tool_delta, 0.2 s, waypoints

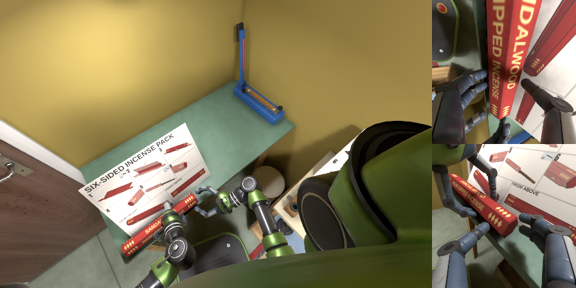R -69 796 206, -95 26 15, 8 -27 96, 50, tips 0 -34 145, 12 33 146, -12 33 146. L -163 805 158, -10 88 46, -57 -43 70, 58, tips 0 38 145, 12 -37 147, -12 -37 147. Base. Head -20 57. Camera 1661, 1 85 53, 100 -1 0

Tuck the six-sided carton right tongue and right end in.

R501502500499500499501t500500500i500500500m500500500 L500501496500500500501t500500500i500500500m500500500 B500500500 E499500
